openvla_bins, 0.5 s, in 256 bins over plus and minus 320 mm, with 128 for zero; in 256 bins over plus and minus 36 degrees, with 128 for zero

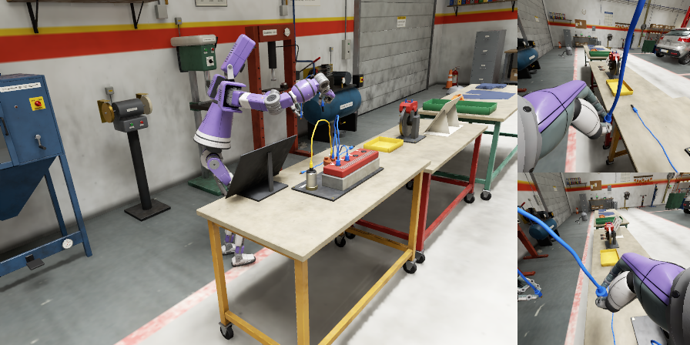R 389 -422 2222, -23 59 78, 89 -19 41, 8, tips 14 31 124, 15 62 125, 7 45 63, -10 38 58. L 284 -395 2482, 55 83 -6, -65 38 -65, 3, tips 15 -34 124, 16 -57 125, 7 -45 63, -10 -38 58. Base. Camera 791, -7 -93 -35

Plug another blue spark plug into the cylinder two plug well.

128 128 128 128 128 128 0 128 128 128 128 128 128 128 128 128 128 128 128 128 128 128 128 128 128 0 128 128 128 128 128 128 128 128 128 128 128 128 137 128 121
